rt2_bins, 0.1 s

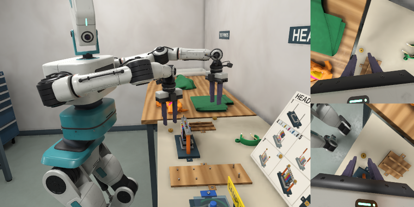R 407 122 63, 0 2 -100, 81 58 1, 44. L 645 307 115, 0 0 -100, 60 -80 0, 44. Base. Camera 544 -896 489, -19 93 -30, 98 18 -6

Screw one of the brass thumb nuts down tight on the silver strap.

0 128 130 127 127 128 129 167 128 128 128 128 128 128 167 128 128 128
